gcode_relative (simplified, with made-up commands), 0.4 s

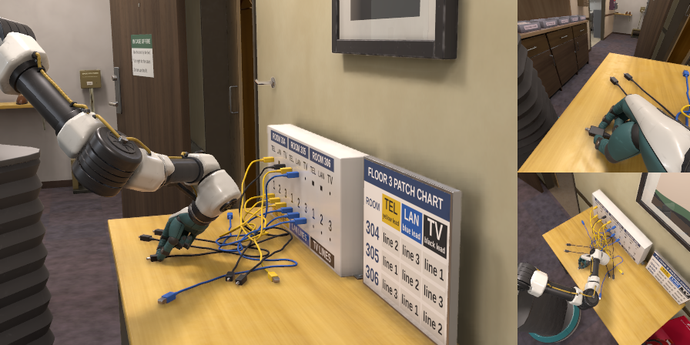R 276 -330 13, -39 38 -84, 70 72 0, 1, tips 17 35 122, 17 59 123, 6 43 68, -10 40 61, -21 40 55. Base. Camera -933 -1306 496, 84 50 -19, 51 -86 -2

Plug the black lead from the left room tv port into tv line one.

G91 G1 X2.3 Y-3.3 Z26.7 A0.0 B0.1 C0.5 S0.0
M100 (thumb) -1.8 -14.1 6.4
M100 (index) -2.7 12.2 5.9
M100 (middle) 0.1 0.1 -3.9
M100 (ring) 0.4 0.9 -2.4
M100 (little) -0.8 0.8 -2.8
